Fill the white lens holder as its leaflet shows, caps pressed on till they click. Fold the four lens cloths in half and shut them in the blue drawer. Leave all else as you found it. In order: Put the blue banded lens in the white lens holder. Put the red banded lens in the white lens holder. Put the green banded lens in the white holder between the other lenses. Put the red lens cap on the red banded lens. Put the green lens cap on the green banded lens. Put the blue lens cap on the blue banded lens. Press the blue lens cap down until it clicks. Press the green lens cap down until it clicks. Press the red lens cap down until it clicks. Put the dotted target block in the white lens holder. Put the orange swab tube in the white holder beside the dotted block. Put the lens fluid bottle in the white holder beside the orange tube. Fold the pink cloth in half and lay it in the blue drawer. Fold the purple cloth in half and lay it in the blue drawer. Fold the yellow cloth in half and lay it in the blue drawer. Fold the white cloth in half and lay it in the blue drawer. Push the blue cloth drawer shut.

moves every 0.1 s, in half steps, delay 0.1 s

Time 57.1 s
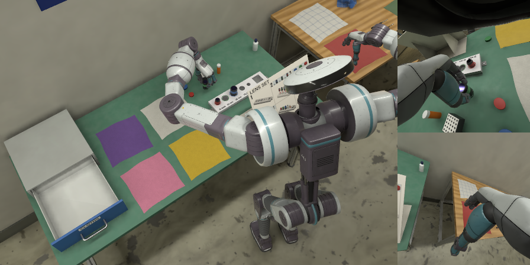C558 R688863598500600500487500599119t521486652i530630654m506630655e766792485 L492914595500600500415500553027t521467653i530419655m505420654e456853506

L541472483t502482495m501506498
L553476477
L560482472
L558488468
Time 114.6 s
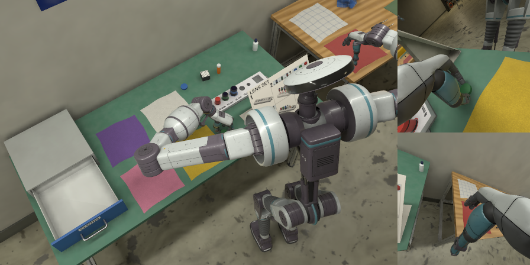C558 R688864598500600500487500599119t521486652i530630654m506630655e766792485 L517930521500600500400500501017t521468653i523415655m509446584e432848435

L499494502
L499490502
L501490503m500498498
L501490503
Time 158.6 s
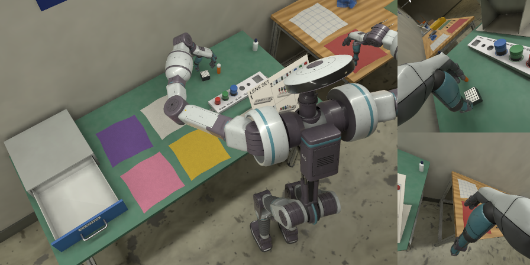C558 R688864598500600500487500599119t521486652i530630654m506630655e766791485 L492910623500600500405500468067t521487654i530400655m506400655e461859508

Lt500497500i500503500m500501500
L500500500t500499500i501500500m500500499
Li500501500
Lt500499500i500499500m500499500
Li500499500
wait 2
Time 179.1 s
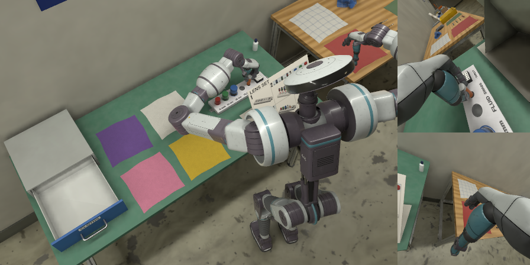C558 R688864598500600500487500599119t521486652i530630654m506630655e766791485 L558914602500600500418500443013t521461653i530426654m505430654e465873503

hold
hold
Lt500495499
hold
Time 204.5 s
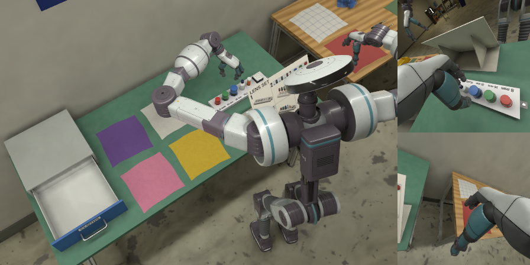C558 R688864598500600500487500599119t521486652i530630654m506630655e766791485 L526891587500600500402500521049t521477653i530408655m505408655e448834503

L448486470501462498500e458486421
L448488470500462500500
L450486471500460500500
L452486472501460498500
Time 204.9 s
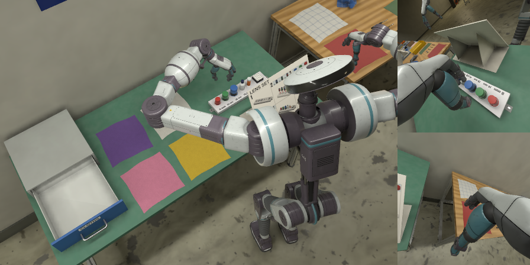C558 R688864598500600500486500599119t521486652i530630654m506630655e766791485 L515888581499600500400499492049t521477653i530408655m505408655e439831486

L452488472501462498500
L451490469500462500500
L451492469500460500500
L453492470500460500500e480478423
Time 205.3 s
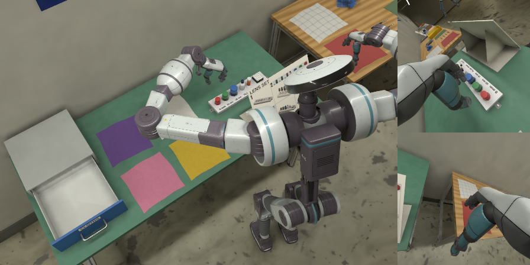C558 R688864598500600500487500599119t521486652i530630654m506630655e766791485 L505885575499600500407499464049t521477653i530408655m505408655e433828470

L453492470501462498500e483476423
L453490470501462498500
L453492470500460500500
L454494471500460500500
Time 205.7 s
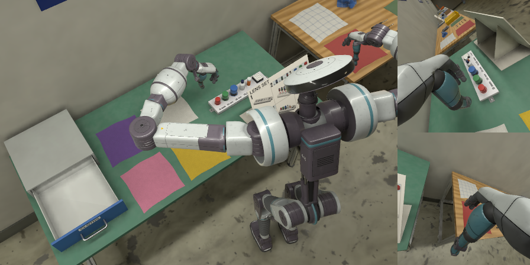C558 R688864598500600500486500599119t521486652i530630654m506630655e766791485 L495883569500600500421500439049t521477653i530408655m505408655e429824454

L457494471500462500500
L455494469500462500500
L455496469500460500500
L457496471502460501500
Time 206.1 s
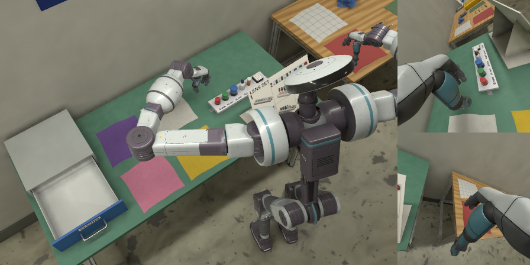C558 R688864598500600500487500599119t521486652i530630654m506630655e766791485 L486882562500600500441500419049t521477653i530408655m505408655e428821440

L457496471502460501500
L458496469500460500500
L461498468500462500500
L460498470500462500500
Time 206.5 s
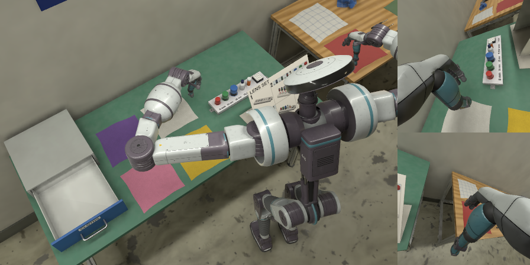C558 R688864598500600500487500599119t521486652i530630654m506630655e766791485 L477881556500600500467500406049t521477653i530408655m505408655e429819427

L462498471500462500500
L466498471499466502500
L473500476501472503500
L481500485502480501500
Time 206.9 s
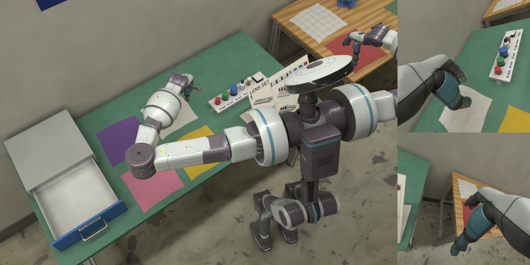C558 R688864598500600500487500599119t521486652i530630654m506630655e766791485 L469881550500600500492500400049t521477653i530408655m505408655e430816417

L489500491500488500500
hold
hold
R486494500500498500500t500501500i500499500m500499500
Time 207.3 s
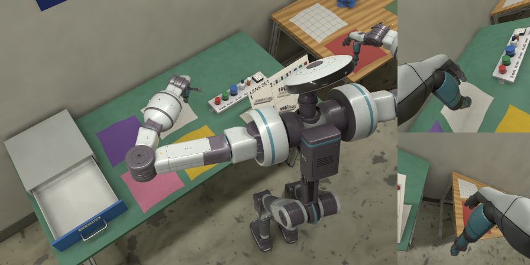C558 R688864598500600500487500599119t521486652i530630654m506630655e766791485 L467881548500600500499500400049t521477653i530408655m505408655e431816414

R466484497500496500500t500504501i500496501m500496500
R440472498500492500500t500507501i500493501m500492500
R421464497500488500500t500509501i500491501m500490500
R408460499500488500500t500510500i500490500m500489500
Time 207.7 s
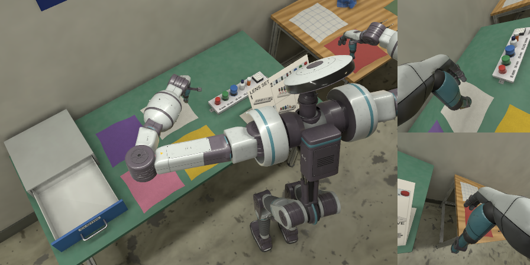C558 R679860597500600500482500598112t522492653i530623655m506624654e766794489 L467881548500600500499500400049t521477653i530408655m505408655e431816414

R407460498500488500500t500511500i500490500m500489500
R407460498500488500500t500511500i500490500m500489500
R412460497498488499500t500511500i500490500m500489500
R430468498498490499500t500506500i500491500m500495500
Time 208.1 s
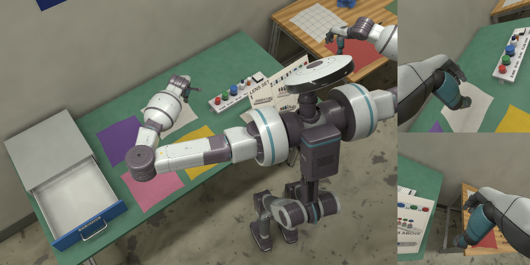C558 R660851597500600501474499597085t522505653i530610655m506611654e764809505 L467881548500600500499500400049t521477653i530408655m505408655e431816414

R452478501500492500500t500505500i500497500m500495500
R477490499t499500500m500499500
Rt500507500i500497500m500497500
Rt500501500i500499500m500499500
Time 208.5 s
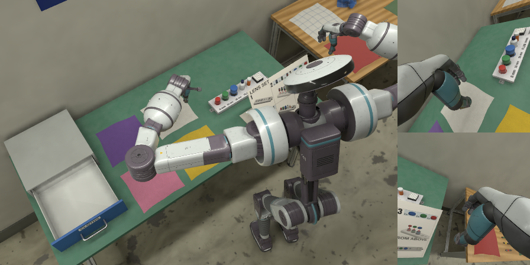C558 R651847597500600500470500595075t521510653i530605655m506605654e759820518 L467881548500600500499500400049t521477653i530408655m505408655e431816414

Rt500503500i500499500m500498500
Rt500499500
B500501500
B499504501
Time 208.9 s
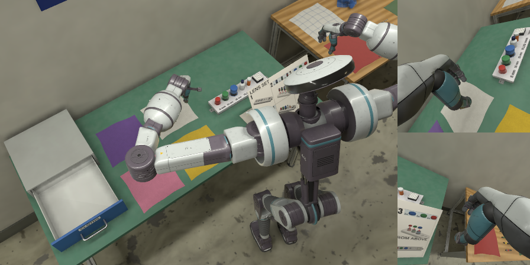C558 R651847596500600500470500595070t521513653i530604655m506603655e759820518 L467881548500600500499500400049t521477653i530408655m505408655e431816414

B497506502
B496509503
B495512504
B494515505
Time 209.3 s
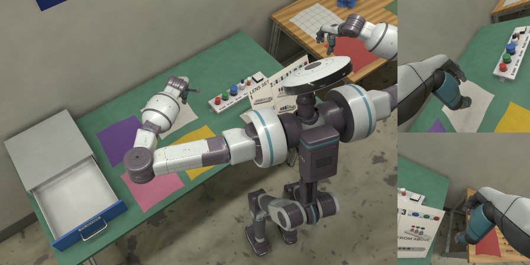C558 R648847595500600500469500595071t521513653i530604655m506603655e757820517 L464881545500600500500500400049t521477653i530408655m505408655e429816411

B493517506
B492519507
B491521508
B490523508
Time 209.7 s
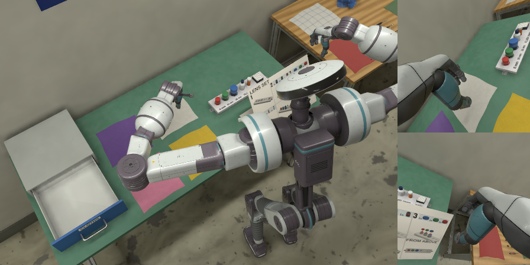C558 R639847591500600500467500595071t521513653i530604655m506603655e749820515 L456881538500600500502500400049t521477653i530408655m505408655e424816404

B489526509
B488528509
B487530510
B487532511
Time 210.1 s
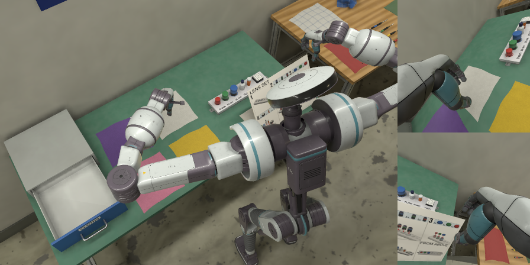C558 R626847584500600500465500594071t521513653i530604655m506603655e739820511 L445881526500600500504500400049t521477653i530408655m505408655e416816392

B486534512
R498500499 B485535512
B484536512
B484537513
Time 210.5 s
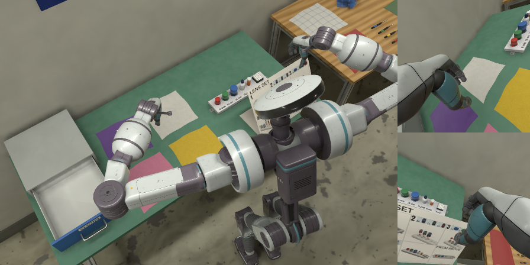C558 R609847575500600500462500592071t521513653i530604655m506603655e724820506 L430881511500600500508500400049t521477653i530408655m505408655e406816376

B484539514
B483540514
B483540514
B482541514
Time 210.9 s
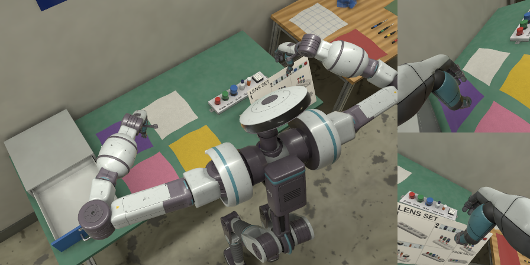C558 R590847564500600500458500591071t521513653i530604655m506603655e708820500 L413881493500600500512500401049t521477653i530408655m505408655e395816358

B482541514
B482542514
B482542515
B482542515
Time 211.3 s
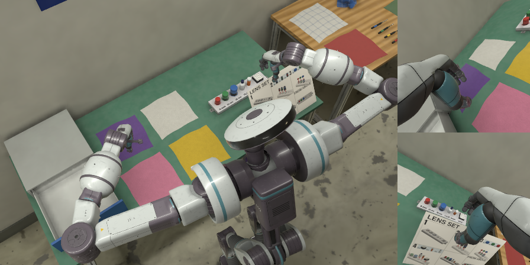C558 R570847551500600500454500589071t521513653i530604655m506603655e691820492 L397881473500600500516500401049t521477653i530408655m505408655e384816337

B483541514
B483541514
B483540514
B483540514
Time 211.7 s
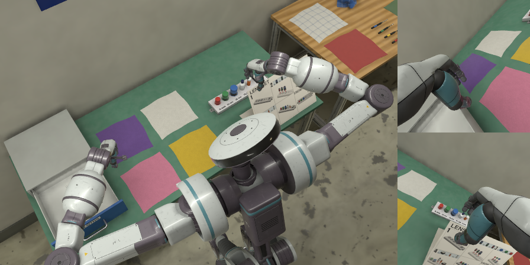C558 R551847538500600500451500587071t521513653i530604655m506603655e674820484 L381881453500600500520500402049t521477653i530408655m505408655e374816316

B483539513
B484538513
B484536513
B485535512
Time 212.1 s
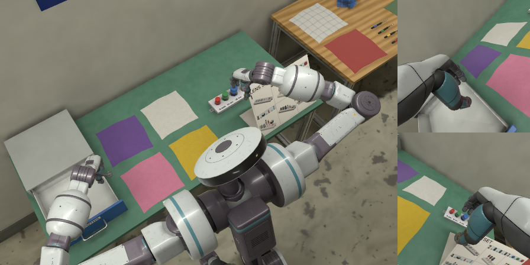C558 R534847524500600500447500585071t521513653i530604655m506603655e659820475 L367881433500600500524500403049t521477653i530408655m505408655e365816296

B486534511
B487532511
B487530511
B488528510
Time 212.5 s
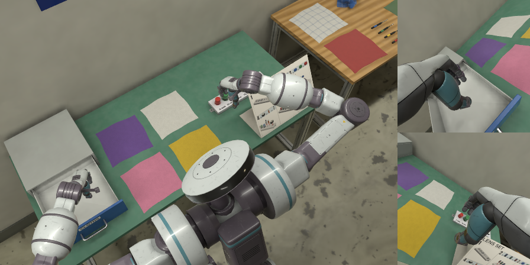C558 R519847513500600500445500583071t521513653i530604655m506603655e646820468 L356881415500600500527500404049t521477653i530408655m505408655e358816278

B489526509
B490524508
B491522507
B492519507
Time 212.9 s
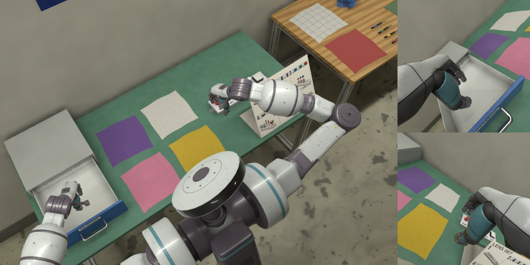C558 R509847503500600500443500582071t521513653i530604655m506603655e636820461 L348881402500600500529500404049t521477653i530408655m505408655e353816264

B493517506
B494515505
B495512504
B496509503
